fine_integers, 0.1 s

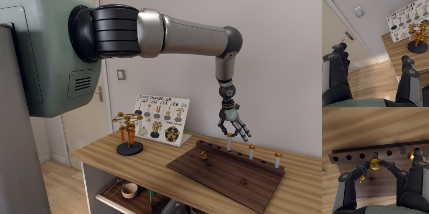R 623 -528 942, 15 -11 -98, -48 -88 3, 22, tips 0 -21 145, 23 91 139, 0 19 146, -23 91 138. L 425 410 1218, 89 -24 -38, -40 -81 -44, 126, tips 0 76 145, 23 -74 147, 0 -74 147, -23 -74 147. Base. Camera -352 -468 1345, 92 29 -26, 29 -96 -3
62298,-52752,94183,29646,-7482,2632,2208,0,-2081,14479,2303,9056,13877,0,1897,14624,-2303,9120,13802,42452,41011,121757,-23356,9175,-16671,12610,0,7575,14486,2303,-7408,14653,0,-7408,14653,-2303,-7408,14653,0,0,0

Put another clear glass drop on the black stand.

61932,-50180,97376,29727,-7227,2628,756,0,-1117,14194,2303,8613,14138,0,409,14121,-2303,8420,14202,42415,41020,121760,-23359,9171,-16677,12610,0,7575,14485,2303,-7410,14652,0,-7410,14652,-2303,-7410,14652,10,-9,0
